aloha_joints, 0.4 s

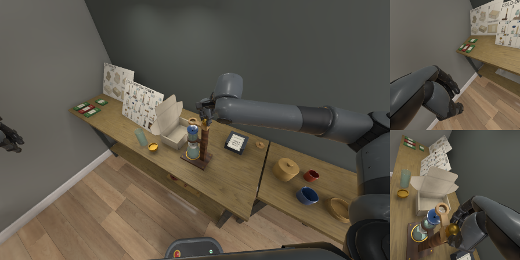R joints 67 65 -64 125 56 -72 65, 556 -78 1112, -3 1 -100, 97 24 -2, 22, tips 13 25 123, 25 64 124, 6 64 124, -14 43 56. L joints -32 76 38 115 57 -75 49, 442 594 1134, 1 0 -100, -77 -64 -1, 20, tips 17 -29 124, 25 -65 124, 6 -65 125, -13 -41 67. Torso joints 737. Base. Head -4 46. Camera 130 -5 1493, 70 -4 -72, -6 -100 0
[-0.552, 1.332, 0.660, 2.012, 0.991, -1.307, 0.861, 0.20, 0.017, -0.029, 0.124, 0.025, -0.065, 0.124, 0.006, -0.065, 0.125, -0.013, -0.041, 0.067, 1.166, 1.130, -1.109, 2.190, 0.973, -1.251, 1.143, 0.23, 0.013, 0.025, 0.123, 0.025, 0.064, 0.124, 0.006, 0.064, 0.124, -0.014, 0.043, 0.056, 0.737, 0.000, 0.000, 0.000, -0.063, 0.801]

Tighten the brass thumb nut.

[-0.548, 1.339, 0.660, 2.009, 0.996, -1.311, 0.861, 0.21, 0.017, -0.028, 0.124, 0.025, -0.064, 0.124, 0.006, -0.066, 0.125, -0.013, -0.041, 0.066, 1.243, 0.999, -1.171, 2.145, 0.900, -1.580, 1.595, 0.08, 0.023, 0.055, 0.112, 0.024, 0.054, 0.121, 0.006, 0.052, 0.119, -0.013, 0.042, 0.057, 0.734, 0.000, 0.000, 0.000, -0.062, 0.801]
